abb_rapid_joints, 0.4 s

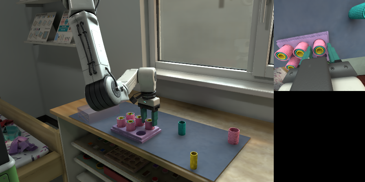R joints -61 -35 38 121 21 -92 28, 584 -87 68, 0 0 -100, 0 -100 0, 52. Torso joints 599. Base. Camera -179 -735 549, 69 65 -31, 67 -74 -5
MoveAbsJ [-60.7,-35.1,38.0,120.5,20.8,-91.5,28.3], vmax, fine, tool0;
g_MoveTo 52.1;
Set_torso [598.8];
Set_base [0.0,0.0,0.0];

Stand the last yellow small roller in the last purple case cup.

MoveAbsJ [-57.8,-39.9,42.2,128.2,25.6,-95.6,25.5], vmax, fine, tool0;
g_MoveTo 40.1;
